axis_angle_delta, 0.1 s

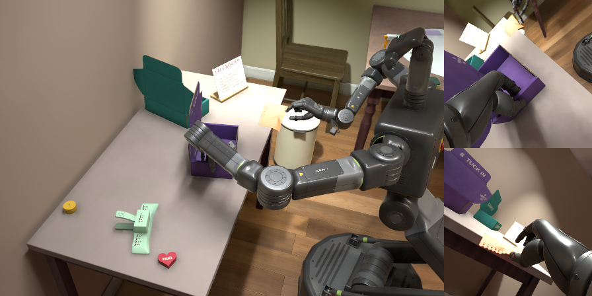R 507 -159 833, 82 21 -53, 51 14 85, 12, tips 15 27 125, 16 66 126, 6 44 75, -10 40 66, -22 40 59. L 582 313 850, -2 7 -100, -21 97 7, 3, tips 18 -36 124, 21 -56 126, 5 -52 125, -12 -48 121, -27 -49 109. Base. Camera -34 1243 1861, 41 -65 -64, -84 -54 2

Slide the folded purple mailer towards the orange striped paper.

right position: 0.1 -0.1 -1.3; rotation: 0.26 -0.97 0.00 8.8; gripper: 1.2; thumb: 0.0 0.0 0.0; index: 0.0 0.0 0.0; middle: 0.0 0.0 0.0; ring: 0.0 0.0 0.0; little: 0.0 0.0 -0.1
left position: -0.3 0.0 0.0; rotation: -0.01 0.02 -1.00 2.5; gripper: 0.0; thumb: -0.1 -3.5 -1.8; index: -0.2 2.2 -1.1; middle: 0.0 1.0 -0.6; ring: 0.0 0.3 -0.1; little: 0.0 0.0 0.0
base: 0.0 0.0 0.0
